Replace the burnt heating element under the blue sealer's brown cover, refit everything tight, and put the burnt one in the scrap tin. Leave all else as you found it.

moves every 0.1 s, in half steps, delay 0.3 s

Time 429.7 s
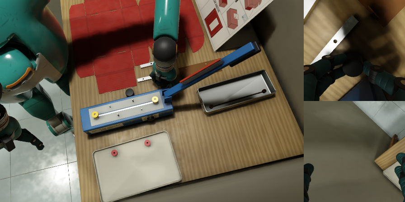C569 R410635264476587458552548570126t500425646i512574647m488574647e361575249 L503702343500600500580500440021t500519644i512481646m488481646e501612412

L500482500
L500462500
L500440500
L498424500
L496418502500502500500
L492420502500504500500
L478432501500516500500
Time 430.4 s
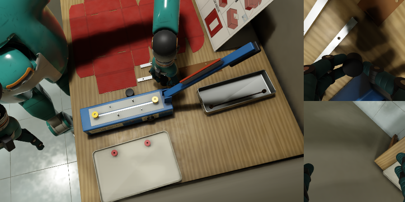C569 R410635264476587458552548570126t500425646i512574647m488574647e361575249 L503692343500600500580500440021t500519644i512481646m488481646e501608413

L460448502500528500500
L446470497500534500500
L441490489500536500500
L458498466500536500500e518526465
L481500443500536500500e527540445
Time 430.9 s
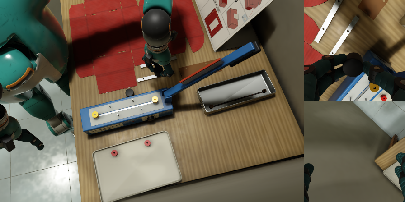C569 R410635264476587458552548570126t500425646i512574647m488574647e361575249 L496674344500600500570500429021t500519644i512481646m488481646e498598417

L501500432500534500500e527544435
L511500433500534500500e521540437
L515500441500530500500e515532443
L513502449500526500500
L510500461500520500500
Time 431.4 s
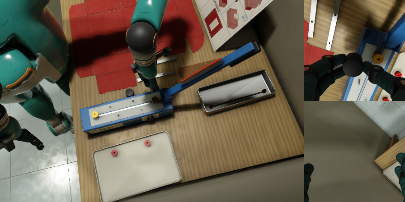C569 R410635264476587458552548570126t500425646i512574647m488574647e361575249 L490673330500600500540499408021t500519644i512481646m488481646e504607403

L507498474500514500500
L503500486
hold
Lt500469484i500527488
hold
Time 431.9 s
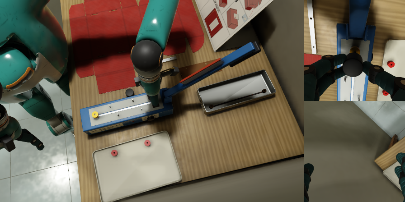C569 R410635264476587458552548570126t500425646i512574647m488574647e361575249 L492673320500600500524500403021t500519644i512481646m488481646e505611394

L500502500
L506512502
L512524503
L510526503
L504522502
L500522500
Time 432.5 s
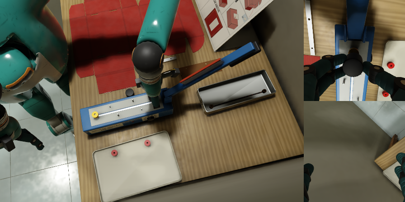C569 R410635264476587458552548570126t500425646i512574647m488574647e361575249 L493676321500600500524500403021t500519644i512481646m488481646e505612395

L500522500
L500514500
hold
hold
hold
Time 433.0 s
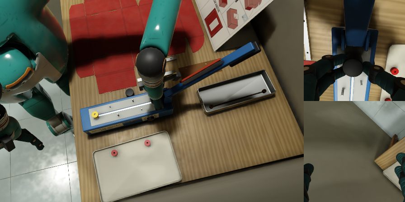C569 R410635264476587458552548570126t500425646i512574647m488574647e361575249 L494682321500600500524500403021t500519644i512481646m488481646e505614395

L500502500
L502508500
L500510500
L500510500
L500510500
L500510500
L500510500
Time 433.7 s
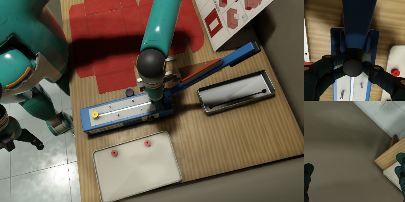C569 R410635264476587458552548570126t500425646i512574647m488574647e361575249 L494683321500600500524500403021t500519644i512481646m488481646e505616394

L500512500t500466481i500530486m500529485
L500516500t500465480i500531485m500530485
L500520500
L500522500
L500526500t500464478i500530486m500529487
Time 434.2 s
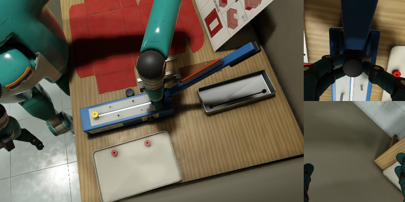C569 R410635264476587458552548570126t500425646i512574647m488574647e361575249 L494684321500600500524500403021t500519644i512481646m488481645e505616394

L500528500
L500530500
R504502498 L502502498
L502500500
hold
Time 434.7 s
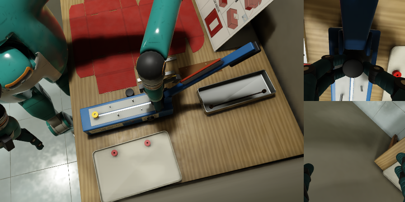C569 R410635264476587458552548570126t500425646i512574647m488574647e361575249 L494685321501600500524499403021t500518643i512481645m488481645e505617394

hold
hold
R500500500
L500504500
L500502502
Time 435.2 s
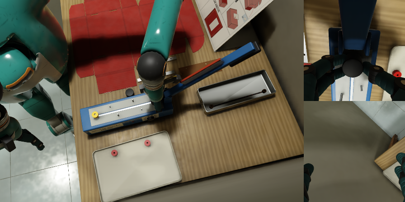C569 R410635264476587458552548570126t500425646i512574647m488574647e361575249 L494685321500600500524500403021t500518643i512480646m488481645e505617394

L500500502
hold
L500500500
hold
hold
hold
L500498500
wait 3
Lt500480492i500516495m500516495
L500500502t500501500i500501500m500501500
Lt500501500i500499500m500499500
Lt500502500i500497500m500498500
Lt500502500i500496500m500497500
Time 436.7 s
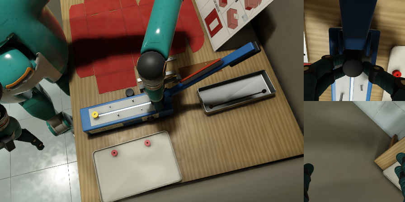C569 R410635264476587458552548570126t500425646i512574647m488574647e361575249 L494684321500600500524500403023t500520644i512480646m488480646e505616394

Lm500497500
Lt500502499
Lt500502500i500498500m500497500
L500498500t500504500i500497500m500497500
L498486500t500504501i500497500m500497500
L494472502500498500500
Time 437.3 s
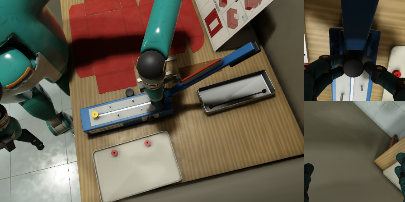C569 R410635264476587458552548570126t500425646i512574647m488574647e361575249 L494684321500600500524500403031t500524644i512476646m488476646e505616394

L484470509498488500500t500502501m500498500
L475478517500476500500
L467488520500468500500
L465494520500466500500
L465498522500466502500
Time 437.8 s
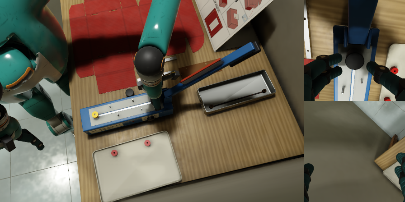C569 R410635264476587458552548570126t500425646i512574647m488574647e361575249 L492680322500600499528499404038t500528645i512473646m488473646e505614396

L465500522500466502500
L465500522500466500500
L465500522500466500500
L465502522500466502500
L465506520500466502500
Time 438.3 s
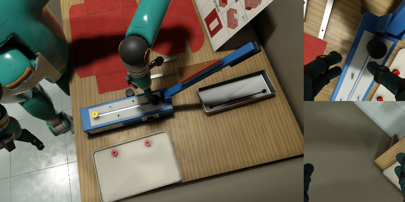C569 R410635264476587458552548570126t500425646i512574647m488574647e361575249 L483678327500600499556499417040t500529645i512473646m488472646e505612399

L467514518500466502500
L471520515500464500500
L477528513500466500500
L483536511500466502500
L490540506500466502500
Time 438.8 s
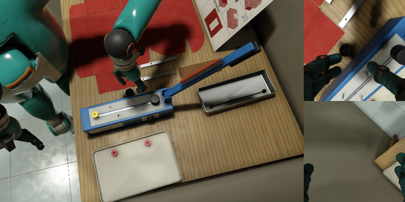C569 R410635264476587458552548570126t500425646i512574647m488574647e361575249 L474679333500600499579499439040t500529645i512473646m488472646e504612401

L496540502500466500500
L500540500500466500500
L500540500500468500500
L500534500500474500500e500516496
L500526500500480500500
